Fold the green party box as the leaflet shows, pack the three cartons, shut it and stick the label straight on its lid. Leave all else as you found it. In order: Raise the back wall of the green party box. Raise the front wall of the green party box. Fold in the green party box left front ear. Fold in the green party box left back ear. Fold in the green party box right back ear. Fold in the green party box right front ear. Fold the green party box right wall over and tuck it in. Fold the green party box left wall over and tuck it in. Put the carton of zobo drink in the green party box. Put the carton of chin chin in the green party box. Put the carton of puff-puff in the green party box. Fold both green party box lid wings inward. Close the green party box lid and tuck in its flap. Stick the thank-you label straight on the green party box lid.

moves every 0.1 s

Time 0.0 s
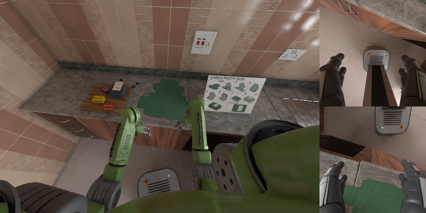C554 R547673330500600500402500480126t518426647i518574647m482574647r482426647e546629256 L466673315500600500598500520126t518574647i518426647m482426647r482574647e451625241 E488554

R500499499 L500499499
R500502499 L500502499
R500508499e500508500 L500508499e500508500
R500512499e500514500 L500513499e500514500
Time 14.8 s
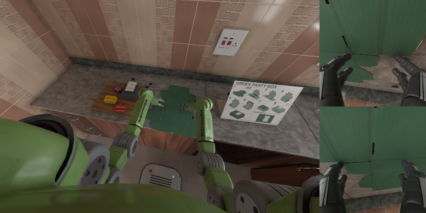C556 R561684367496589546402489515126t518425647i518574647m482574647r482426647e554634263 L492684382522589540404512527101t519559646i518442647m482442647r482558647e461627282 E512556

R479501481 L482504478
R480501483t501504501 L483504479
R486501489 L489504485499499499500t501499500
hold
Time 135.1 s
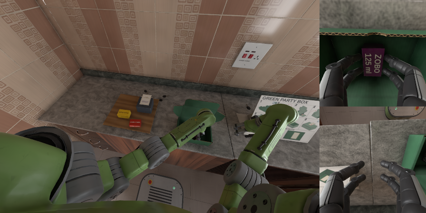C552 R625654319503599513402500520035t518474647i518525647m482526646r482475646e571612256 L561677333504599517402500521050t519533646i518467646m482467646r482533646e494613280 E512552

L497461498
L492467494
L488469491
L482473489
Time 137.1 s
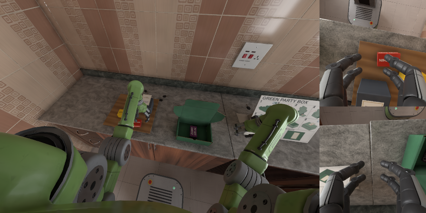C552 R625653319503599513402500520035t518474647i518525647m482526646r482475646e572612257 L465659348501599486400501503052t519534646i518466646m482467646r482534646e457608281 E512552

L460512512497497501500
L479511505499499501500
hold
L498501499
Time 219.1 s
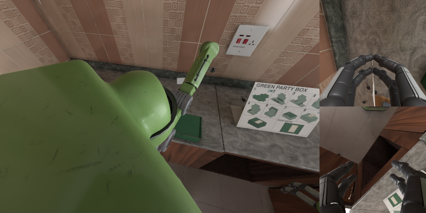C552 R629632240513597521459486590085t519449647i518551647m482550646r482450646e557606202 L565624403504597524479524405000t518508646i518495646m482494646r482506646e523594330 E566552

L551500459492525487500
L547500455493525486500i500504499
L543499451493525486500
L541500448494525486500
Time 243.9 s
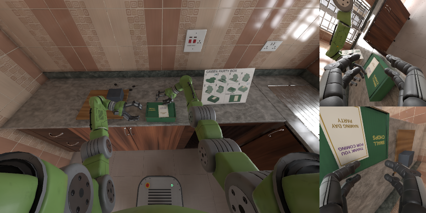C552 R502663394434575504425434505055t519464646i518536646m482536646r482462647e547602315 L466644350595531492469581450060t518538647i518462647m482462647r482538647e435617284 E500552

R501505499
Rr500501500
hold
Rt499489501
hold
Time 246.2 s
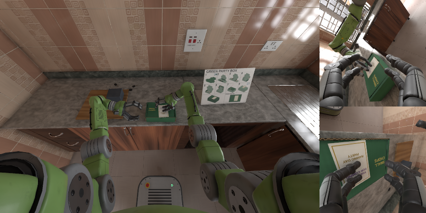C552 R502664375434575501425434500054t518465646i518536646m482536646r482465646e547615297 L466644350595531492469581450060t518538647i518462647m482462647r482538647e435617284 E500552

R501504476
R502504478t501492501
R502504481
R501504487r500497500
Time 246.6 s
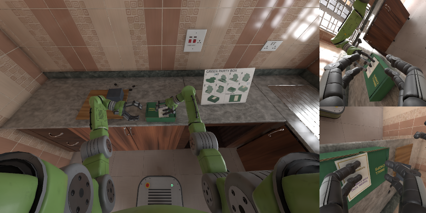C552 R502664368434575501425434500055t519465647i518536646m482536646r482465647e547618290 L466644350595531492469581450060t518538647i518462647m482462647r482538647e435617284 E500552

R500501492t500493501
R500493495
R502484497
R505480498500500500500t500498500r500501500
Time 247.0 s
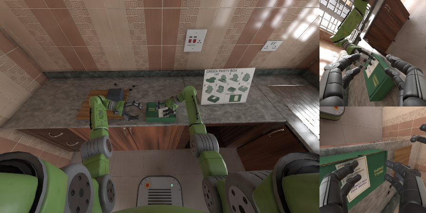C552 R502661366434575501425434501061t519459647i518536646m482536646r482463647e548618288 L466644350595531492469581450060t518538647i518462647m482462647r482538647e435617283 E500552

R510481497501500497500t499504500
R518485494501500493500t499505499
R527487492502500490500
R537487491503501486500
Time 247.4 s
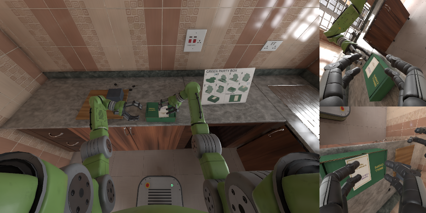C552 R509655364440580502420440500056t518463647i518536646m482536646r482464647e549615286 L466644350595531492469581450060t518538647i518462647m482462647r482538647e435617283 E500552

R546485489503501483500t500501500
R550484489503501481500
R551484488503500480500
R551484488503500479500e504494492
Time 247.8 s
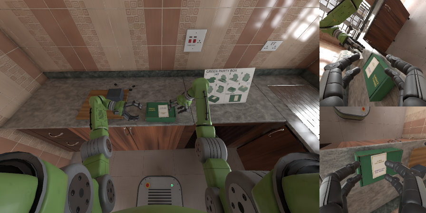C552 R529649360462592508408462498056t518464647i518536646m482536646r482464647e551612281 L466644350595531492469581450060t518538647i518462647m482462647r482538647e435617283 E500552

R548484489503501481500e503496493
R531490493502501487500e502498497
R513496497e500498500
Re500499502
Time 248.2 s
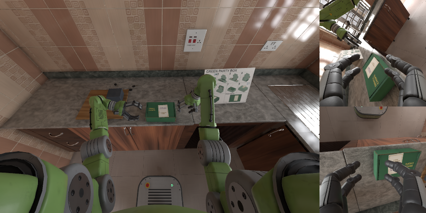C552 R542645358479597511402479498055t518464647i518536646m482536646r482464647e552611279 L466644350595531492469581450060t518538647i518462647m482462647r482538647e435617284 E500552

hold
hold
hold
R483505512498499509500
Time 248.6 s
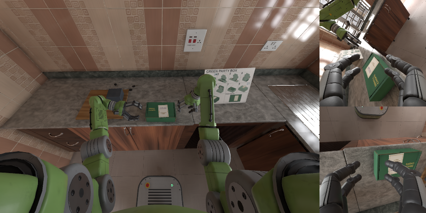C552 R542645358479597511402479498055t518464647i518536646m482536646r482464647e552611279 L466644350595531492469581450060t518538647i518462647m482462647r482538647e435617283 E500552

R465511526496499518500
R456515535496499523500
R455515536496499524500
R457514534497499524500
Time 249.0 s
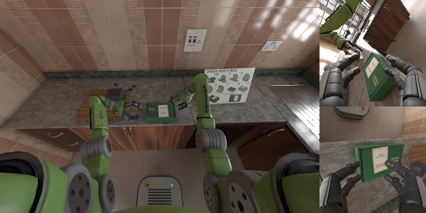C552 R526651370453588503412453499055t518464647i518536646m482536646r482464647e552609292 L466644350595531492469581450060t518538647i518462647m482462647r482538647e435617283 E500552

R460513530497499522500
R469512521499500516500
R478512512500501510500
R484517505
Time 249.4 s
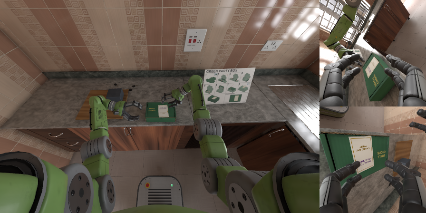C552 R512656380434575500425434500055t518464647i518536646m482536646r482464647e551608302 L466644350595531492469581450060t518538647i518462647m482462647r482538647e435617283 E500552

R486521502
R491520500
R496514500
R499509500
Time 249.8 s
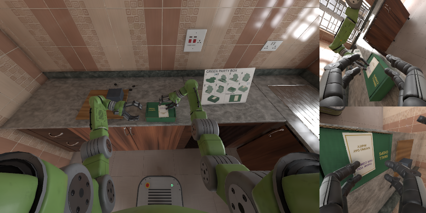C552 R508663381433574500426433500055t518464647i518536646m482536646r482465647e550611303 L466644350595531492469581450060t518538647i518462647m482462647r482538647e435617283 E500552

R497505499
R490504498
R482504497t500497500r500497500
R477503497r500496500
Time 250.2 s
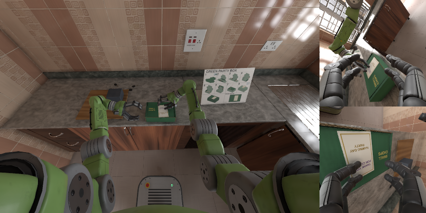C552 R504664382434575501425434500053t518467646i518536646m482536646r482467646e548611304 L466644350595531492469581450060t518538647i518462647m482462647r482538647e435617284 E500552

R476503497t500495501
R477503497r500495501
R480503494t501495501r500495501
R487503487t501494501r500494501
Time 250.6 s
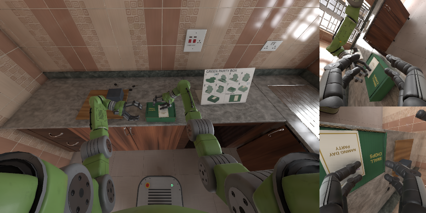C552 R496664381434575501425434500054t518466646i518536646m482536646r482466646e544612303 L466644350595531492469581450060t518538647i518462647m482462647r482538647e435617284 E500552

R494504480
R499505475r500495501
R501505473t500494501
R503505473r500494501
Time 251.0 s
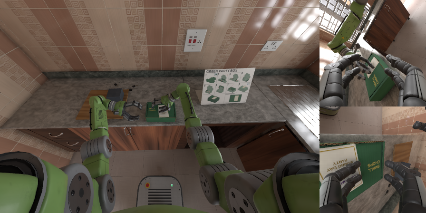C552 R495664373434575502425434500054t519465646i518536646m482536646r482465646e544616295 L466644350595531492469581450060t518538647i518462647m482462647r482538647e435617283 E500552

R505505476
R512505483t500494501
R519504491
R523504496t500493501
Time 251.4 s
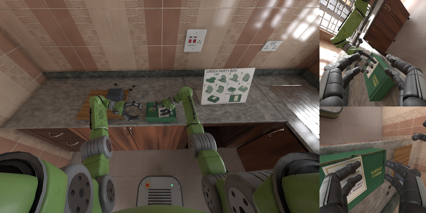C552 R499664367433575502425433500054t518466646i518536646m482536646r482465647e546619289 L466644350595531492469581450060t518538647i518462647m482462647r482538647e435617284 E500552

R524504498r500493501
R524504499t500492501
R522504501
R515504508r500492501
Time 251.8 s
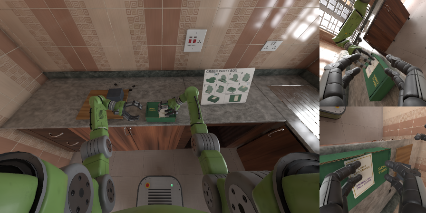C552 R507664368433574501426433500054t518466646i518536646m482536646r482466647e550619290 L466644350595531492469581450060t518538647i518462647m482462647r482538647e435617284 E500552

R507503516t500491501
R502503521r500491501
R500503523t500491501
R500504522t500491501
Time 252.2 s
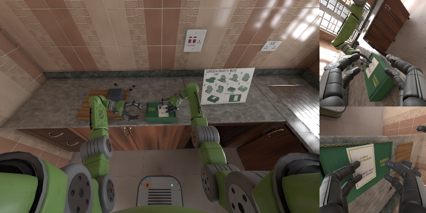C552 R508664376433574501426433501055t519464647i518536646m482536646r482465647e550614299 L466644351595531492469581450060t518538647i518462647m482462647r482538647e435617284 E500552

R500502518
R501494510r500491500
R503485503
R507481498501500499500t500497499i500499500m500499500r500498499
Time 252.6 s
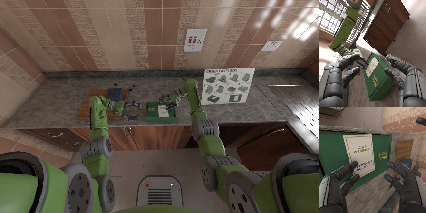C552 R509661380434575500425434501062t519457648i518536646m482536646r482458647e550611302 L466644350595531492469581450060t518538647i518462647m482462647r482538647e435617283 E500552

R511481494501500497500t500513498i500488499m500488499r500517498
R518484488502500494500t500525495i500473493m500473493r500534492
R525486484502500491500t500533491i500460485m500460485r500545484e504502486
R534485480503500487500t500495501i500511502m500510502r500492502e504504484
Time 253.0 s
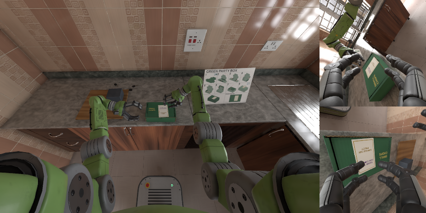C552 R515654377440580503420440500016t519480643i518512641m482513641r482487641e551610298 L466644350595531492469581450060t518538647i518462647m482462647r482538647e435617283 E500552

R541484478503500484500r500477506e504500481 Le499500502
R544483476503501482500
R545483475503501481500
R545482474503501481500
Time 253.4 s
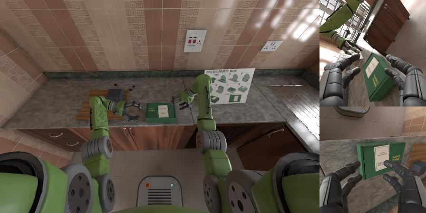C552 R533649368460591508408460498054t519465647i518535647m482534647r482465647e553612288 L466645350595531492469581450060t518538647i518462647m482462647r482538647e435618283 E500552

R542483476502500483500m500502500
R527489484501500489500
R512496493
hold
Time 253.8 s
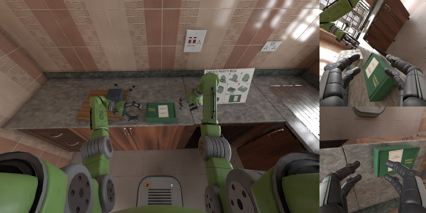C552 R545645362475596511403475498056t519464647i518536647m482536647r482464647e553611283 L466645350595531492469581450060t518538647i518462647m482462647r482538647e435618284 E500552

hold
hold
hold
hold
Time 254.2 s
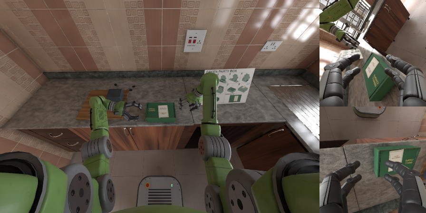C552 R545645361475596511403476498056t519464647i518536647m482536647r482464647e553610282 L466645350595531492469581450060t518538647i518462647m482462647r482538647e435618283 E500552

hold
hold
hold
hold
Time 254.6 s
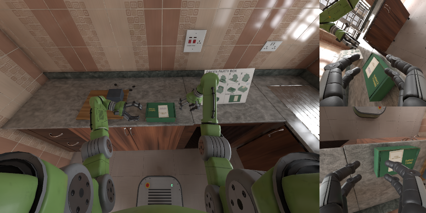C552 R545645362475596510403476498056t519464647i518536647m482536647r482464647e553610283 L466645350595531492469581450060t518538647i518462647m482462647r482538647e435618283 E500552

hold
hold
hold
hold
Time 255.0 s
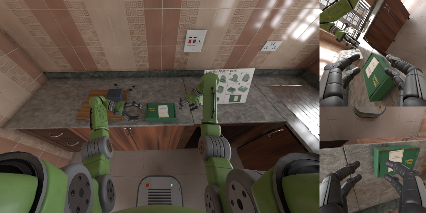C552 R545645362475596510403476498056t519464647i518536647m482536647r482464647e553610282 L466645350595531492469581450060t518538647i518462647m482462647r482538647e435618283 E500552

hold
hold
hold
hold
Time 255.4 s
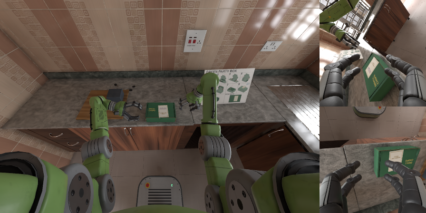C552 R545645362475596510403476498056t519464647i518536647m482536647r482464647e553610283 L466645350595531492469581450060t518538647i518462647m482462647r482538647e435618283 E500552

done
